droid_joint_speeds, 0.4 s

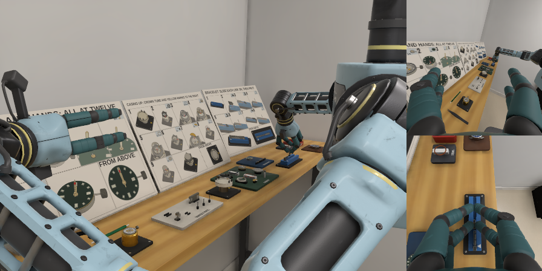R joints 113 113 -116 90 -133 84 -1, 240 -749 64, -16 -53 -83, -96 28 0, 0, tips 19 -8 130, 19 6 131, -19 9 131, -19 -8 131. L joints 34 41 -6 90 -55 83 -137, 507 192 280, 10 -99 -7, -97 -11 22, 112, tips 19 66 131, 19 -66 131, -19 -66 131, -19 66 131. Torso joints 712. Base. Camera 152 664 397, 29 -93 -21, -95 -30 1

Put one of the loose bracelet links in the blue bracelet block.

[-0.01, -0.01, -0.02, 0.00, 0.00, -0.02, 0.02, 1.00, 0.000, 0.000, 0.000, 0.000, 0.000, 0.000, 0.000, 0.000, 0.000, 0.000, 0.000, 0.000, 0.00, 0.00, 0.00, 0.00, 0.00, 0.00, 0.00, 0.00, 0.000, 0.000, 0.000, 0.000, 0.000, 0.000, 0.000, 0.000, 0.000, 0.000, 0.000, 0.000, 0.000, 0.000, 0.000, 0.000]
